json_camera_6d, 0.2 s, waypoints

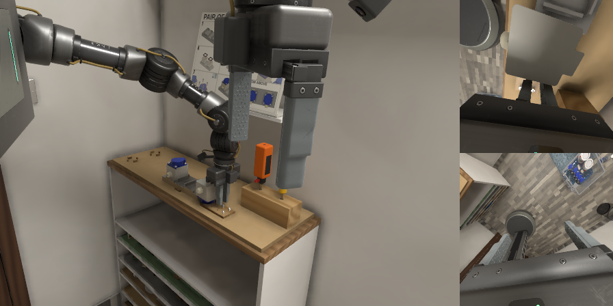R 29 -5 310, -5 93 35, 32 35 -88, 110. L -25 154 1068, -5 94 35, 69 -22 69, 17. Base. Camera 570, 5 -93 -35
{"right": {"position": [0.029, -0.005, 0.310], "rotation": [0.946, -0.070, 0.316, 0.320, 0.349, -0.881], "gripper": 0.110}, "left": {"position": [-0.025, 0.154, 1.068], "rotation": [-0.720, -0.277, 0.637, 0.693, -0.220, 0.687], "gripper": 0.017}, "base": [0.000, 0.000, 0.000]}

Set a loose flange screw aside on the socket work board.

{"right": {"position": [0.029, -0.005, 0.310], "rotation": [0.946, -0.070, 0.316, 0.320, 0.349, -0.881], "gripper": 0.110}, "left": {"position": [-0.024, 0.156, 1.068], "rotation": [-0.719, -0.278, 0.637, 0.693, -0.221, 0.686], "gripper": 0.017}, "base": [0.000, 0.000, 0.000]}
